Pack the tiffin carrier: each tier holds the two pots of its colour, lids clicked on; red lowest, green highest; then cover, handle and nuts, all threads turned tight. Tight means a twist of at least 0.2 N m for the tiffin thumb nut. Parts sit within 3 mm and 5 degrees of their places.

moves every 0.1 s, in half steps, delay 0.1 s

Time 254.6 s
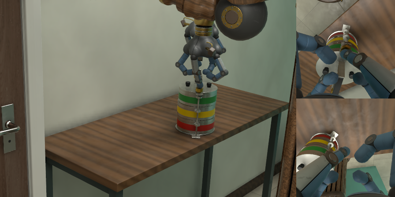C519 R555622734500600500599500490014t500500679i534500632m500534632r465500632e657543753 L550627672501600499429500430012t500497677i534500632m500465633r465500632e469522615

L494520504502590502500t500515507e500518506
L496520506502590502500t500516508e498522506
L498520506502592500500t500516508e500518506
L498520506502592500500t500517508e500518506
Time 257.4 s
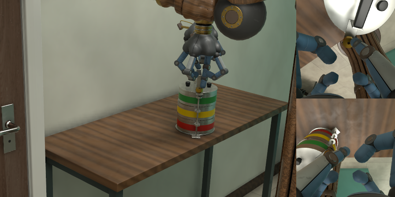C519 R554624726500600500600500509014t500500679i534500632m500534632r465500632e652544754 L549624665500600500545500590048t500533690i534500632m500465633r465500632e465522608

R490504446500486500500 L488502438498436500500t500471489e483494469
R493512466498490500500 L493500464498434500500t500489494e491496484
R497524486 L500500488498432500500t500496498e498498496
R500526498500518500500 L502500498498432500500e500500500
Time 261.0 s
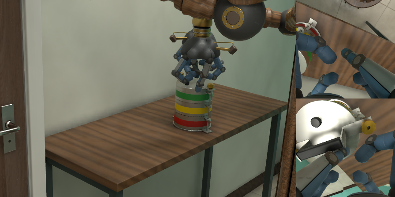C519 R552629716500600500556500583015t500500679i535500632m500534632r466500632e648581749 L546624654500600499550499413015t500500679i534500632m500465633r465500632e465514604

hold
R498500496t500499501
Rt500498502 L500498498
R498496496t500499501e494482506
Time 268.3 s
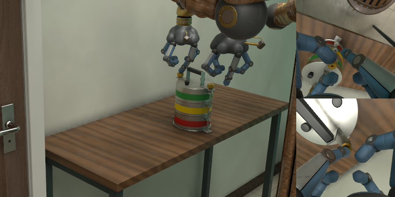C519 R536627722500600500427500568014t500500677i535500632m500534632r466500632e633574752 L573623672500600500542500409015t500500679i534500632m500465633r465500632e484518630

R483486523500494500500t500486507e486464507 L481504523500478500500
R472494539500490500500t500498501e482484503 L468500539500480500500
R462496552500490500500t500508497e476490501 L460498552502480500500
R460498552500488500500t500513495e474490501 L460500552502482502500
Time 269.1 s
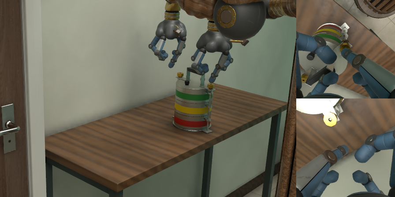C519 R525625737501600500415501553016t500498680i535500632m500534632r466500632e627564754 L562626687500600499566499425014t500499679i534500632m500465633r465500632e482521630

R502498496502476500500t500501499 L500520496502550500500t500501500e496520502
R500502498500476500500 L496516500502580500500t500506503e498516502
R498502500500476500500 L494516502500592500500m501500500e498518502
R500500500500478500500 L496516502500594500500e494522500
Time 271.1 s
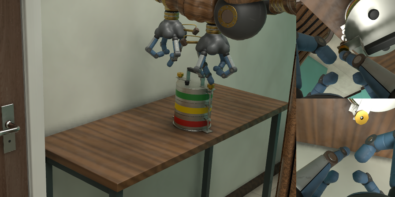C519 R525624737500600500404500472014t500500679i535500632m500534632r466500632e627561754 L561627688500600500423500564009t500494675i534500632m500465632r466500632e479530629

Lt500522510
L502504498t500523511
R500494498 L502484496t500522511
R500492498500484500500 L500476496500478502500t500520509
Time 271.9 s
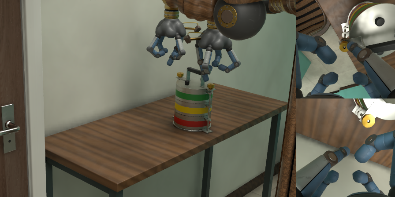C519 R525623738500600500415500447014t500500679i535500632m500534632r466500632e627559755 L562623687500600500404500529031t500516685i534500632m500465632r466500632e480525628

R500498498500436500500 L500498498500408500500t500492496
R500498498500436500500 L500500498500408500500e504492502
R500498496500434500500 L500500496500406500500
R500498496500434500500e498492500 L502500496500406500500e506488502
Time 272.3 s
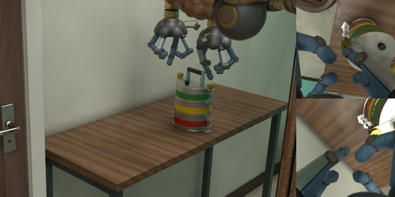C519 R525623737501600500458500409014t500500679i535500632m500534632r466500632e627557755 L562622687500600500413500450016t500501679i534500632m500465632r466500632e481522628

R500500496500436500500 L502500496500406500500
R502498498500436500500 L502498496500406500500e506488502
R502498496500434500500 L500498496500406500500
R500498496500434502500e498494500 L500498498500408500500e504488500
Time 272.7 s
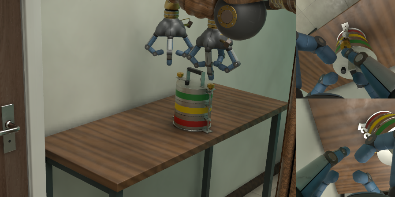C519 R525623737501600500501500400014t500500679i535500632m500534632r466500632e627555755 L562622687500600500461500408016t500501679i534500632m500465632r466500632e482519629

R500500498500436502500 L500500498500408500500
R500498498502436500500 L500498496502406500500e506484500
R500498496500434500500 L500498496502406500500
R500498496500434500500 L500498496500406500500e504488500
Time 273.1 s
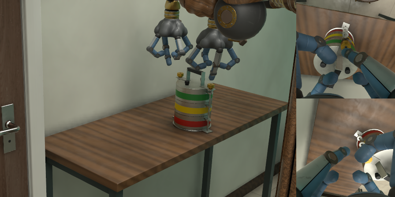C519 R525623737501600500555500417014t500500679i535500632m500534632r466500632e627554755 L562622687500600500540500408016t500501679i534500632m500465632r466500632e484514629

R500498498500436500500 L500500496500406498500e510484502
R500498498500436500500 L500500498500406500500
R502498496500434500500e498494500 L500498498500408500500e510484502
R502498496500434500500 L502498496502408500500
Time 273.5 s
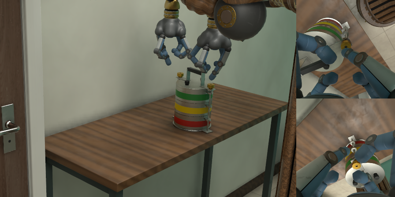C519 R524623737501600500589499454014t500500679i535500632m500534632r466500632e627552755 L562623687500600500591500459016t500501679i534500632m500465632r466500632e486509629

R502498496500438500500 L502498496502410500500e510482502
R500498496500462500500 L500500496500442500500
R500498496500488500500
hold
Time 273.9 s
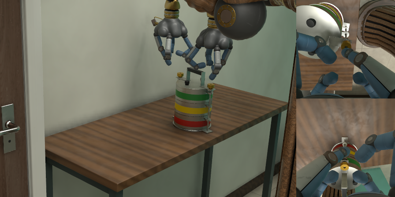C519 R525623737501600500599499488014t500500679i535500632m500534632r466500632e627552755 L562622687500600500600500509016t500501679i534500632m500465632r466500632e488506629

hold
L500512496e486538499
L500524496e478562501
R500498498 L500522496e484550505
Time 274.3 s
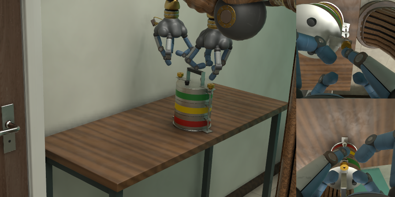C519 R525623737501600500599499489014t500500679i535500632m500534632r466500632e627552755 L562624687500600500600500510016t500501679i534500632m500465632r466500632e487509629

L502514500e494524506
L504512498e500512506
L502516498e500514506
Le498514504
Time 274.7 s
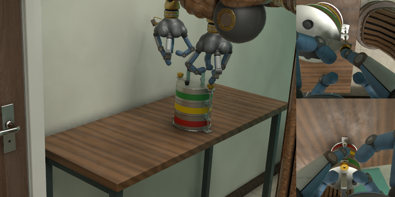C519 R525623737501600500599499489014t500500679i535500632m500534632r466500632e627553755 L562627687500600500600500509013t500498677i534500632m500465632r466500632e485515630

L496512496500498500500t500505503
L494512496
Lt500507504
L496512496500508500500t500508505
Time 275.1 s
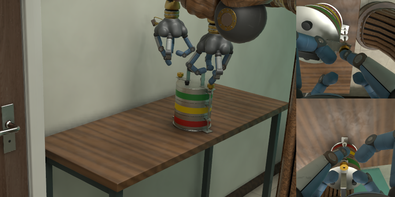C519 R525623737501600500599499489014t500500679i535500632m500534632r466500632e627553755 L563627687501600500599499510011t500496676i534500632m500465632r466500632e485516630

L496512496500540500500t500509505e496516502
L496514496500576502500e494520502
L496514496500592502500e492524502
L496514496500594500500t500511506e492526502
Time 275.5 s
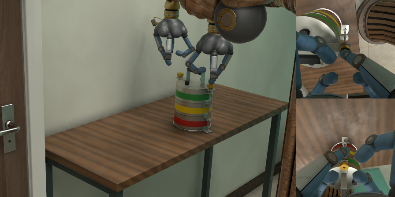C519 R525623737501600500599499489014t500500679i535500632m500534632r466500632e627553755 L563627687500600500598500480011t500496677i534500632m500465632r466500632e485517630

L496514496500594500500e490526500
L496514496500596500500t500511506e494526502
L496516496500596500500t500510505e494528502
L496516496500594502500t500514506e492530502
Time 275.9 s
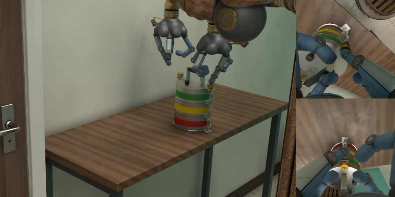C519 R525623737501600500599499489014t500500679i535500632m500534632r466500632e627553755 L562627687501600500560500420012t500497678i534500632m500465632r466500632e483520629

L496516496500594502500t500513506e494526502
L496516496500594500500t500514506e496522502
L496516496500594500500t500512505e492526500
L496518496500594500500e494526502
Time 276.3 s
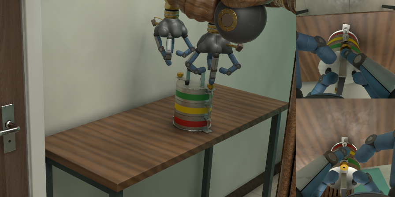C519 R525623737501600500599499489014t500500679i535500632m500534632r466500632e627553755 L562627687501600500492500400014t500499678i534500632m500465632r466500632e482523629

L494516498500594502500e496522502
L494516498500596502500t500509505e496524502
L496516500500596502500t500510506e496522502
L496514500500594502500e496520502
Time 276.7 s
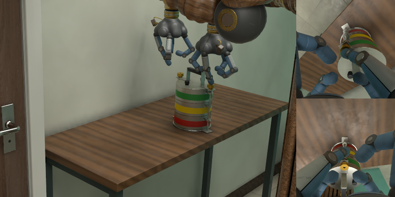C519 R525623737501600500599499489014t500500679i535500632m500534632r466500632e627553755 L562627686501600500428501431014t500499677i534500632m500465632r466500632e480526629

L496516502500594500500e496522502
L496516502500594500500t500513507e498518502
L498516502502594502500t500514507e500520504
L500514502502594502500t500516508e500518504
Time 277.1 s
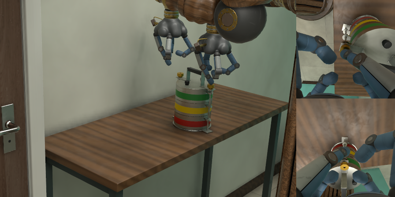C519 R525623737501600500599499489014t500500679i535500632m500534632r466500632e627553755 L561627686501600500400501496012t500497677i534500632m500465632r466500632e480528628

L500514502502594500500e498518502
L500516502500594500500e498518502
L500516500502594500500e502516504
L502516500502596500500e498518502
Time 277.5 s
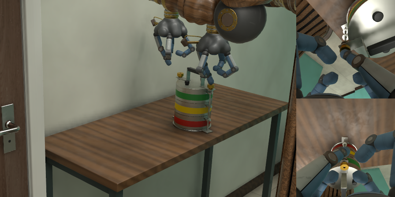C519 R525623737501600500599499489014t500500679i535500632m500534632r466500632e627553755 L561627687500600499423501563011t500496677i534500632m500465632r466500632e479530629

L502516500502596500500t500517508e498520502
L502514498502594500500e500516502
L502514498502594500500t500518508e500516502
L502514498500594500500t500518508e500520504
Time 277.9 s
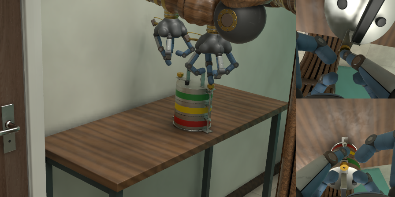C519 R525623737501600500599499489014t500500679i535500632m500534632r466500632e627553755 L562627687500600500493500600011t500496677i534500632m500465632r466500632e479532629

L502514496500594500500t500519508e498520502
L502514496502596500500t500521509e498514500
L500514496502592500500t500520509e498514500
L500514496500562500500t500518509
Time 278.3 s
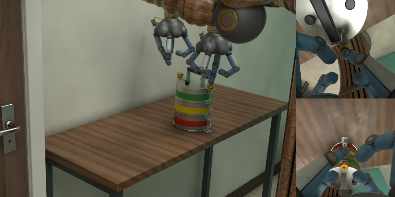C519 R525623737501600500599499489014t500500679i535500632m500534632r466500632e627553755 L562627687500600500554500584013t500498676i534500632m500465632r466500632e479533629

L500514498500524500500t500519510
Lt500520510
Lt500518509
L500514498t500521510
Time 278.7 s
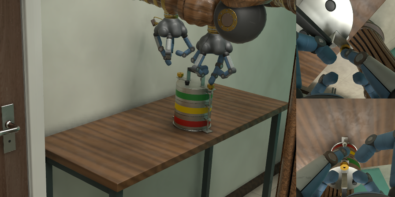C519 R525623737501600500599499489014t500500679i535500632m500534632r466500632e627553755 L562627687500600500575500566013t500498677i534500632m500465632r466500632e479533629

L498500496
R502498496500498502500 L498484496500498498500
R509496482500492502500 L509482486500474498500e496488494
R521496467502486502500 L523486469500442500500t500502501e506482502
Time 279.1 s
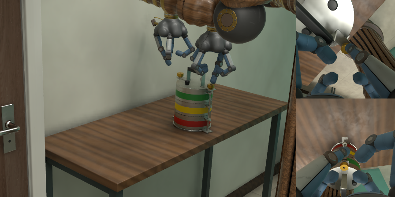C519 R525623737500600500600500490014t500500679i535500632m500534632r466500632e627553755 L562625687501600500572500569031t500516686i534500632m500465632r466500632e479533628

R528496459502482500500 L530490457500424500500t500487495e506482502
R532496455500480500500 L530492453500422500500t500485494
R530496451500480500500 L530492451500424500500t500487494
R526498457500480498500 L528494457500422500500e508490506
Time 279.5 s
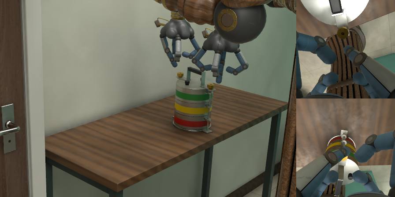C519 R531623728499600501600501504014t500500679i535500632m500534632r466500632e631553755 L568623678500600500524500597020t500505682i534500632m500465632r466500632e480528628

R521500467498484498500 L521496467500418500500e510484506
R517500475498490500500 L515498475498422500500t500499499e506490504
R509500486 L509498486498454500500
R502498494500498498500
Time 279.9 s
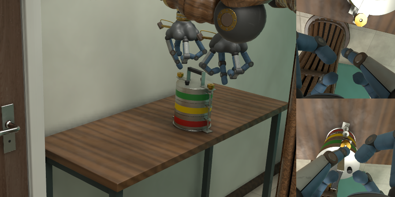C519 R535623722499600501599501515014t500500679i535500632m500534632r466500632e634553755 L572622672500600500467500594015t500500679i534500632m500465632r466500632e481525629

hold
R500500496500500500500
hold
hold
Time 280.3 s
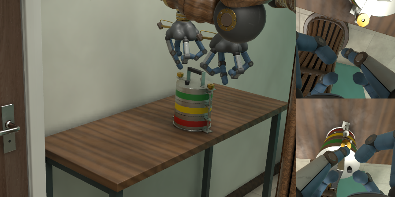C519 R535623722500600500599500515014t500500679i535500632m500534632r466500632e634553755 L572622672500600500466500594015t500500679i534500632m500465632r466500632e482525629

hold
L502500496
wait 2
R502500496
R502512498
